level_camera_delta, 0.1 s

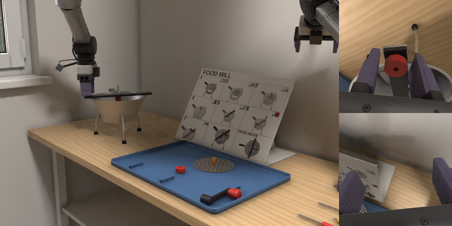R 441 70 1188, 28 70 66, 92 0 -38, 94. L -315 258 1480, 0 100 0, 1 0 100, 42. Base. Camera 447, 0 23 97, 100 0 0

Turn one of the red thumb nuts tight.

R500500500 L501500499500500500474 B500500500
